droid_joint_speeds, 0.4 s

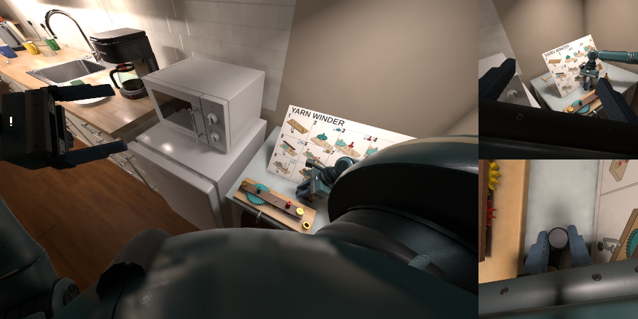R joints -26 24 34 108 60 -86 110, 280 -414 840, 30 35 -89, 75 -66 -1, 26. L joints 35 10 -1 113 97 -89 126, 413 51 1260, -2 -100 -7, -92 4 -38, 110. Torso joints 494. Base. Head -28 49. Camera 99 -36 1419, 59 -31 -75, -46 -89 0

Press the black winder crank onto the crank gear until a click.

[-0.03, 0.04, 0.12, 0.26, 0.07, -0.17, 0.20, 1.00, 0.00, 0.00, 0.00, 0.00, 0.00, 0.00, 0.00, 0.00, 0.000, 0.000, 0.000, 0.000, 0.00, 0.00]
